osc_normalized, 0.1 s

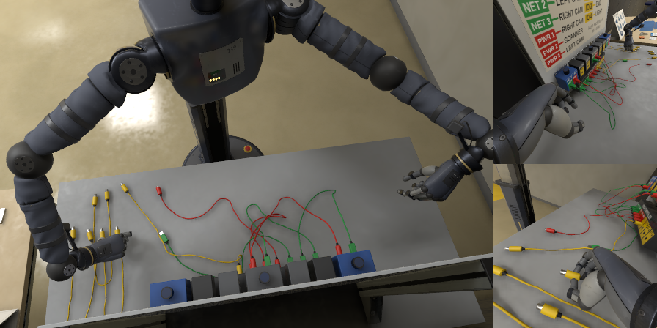R 284 -504 33, -41 10 -91, 23 97 0, 3, tips 17 33 106, 18 58 108, 6 44 66, -10 40 59, -21 40 53. L 615 303 296, -39 -25 -88, -53 85 0, 16, tips 15 -25 125, 15 -69 125, 6 -43 74, -10 -40 66, -21 -39 60. Base. Camera 671 -230 1108, -36 20 -91, 47 88 1

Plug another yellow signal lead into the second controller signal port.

[0.001, 0.000, 0.008, 0.000, 0.000, 0.000, 1.00, 0.000, 0.000, 0.000, 0.000, 0.000, 0.000, 0.000, 0.003, -0.006, 0.000, 0.000, 0.000, -0.001, 0.004, -0.006, 0.000, 0.000, 0.000, 0.000, 0.000, 0.000, 0.67, 0.000, 0.000, 0.000, 0.000, 0.000, 0.000, 0.000, 0.000, 0.000, 0.000, 0.000, 0.000, 0.000, 0.000, 0.000, 0.000, 0.000, 0.000]
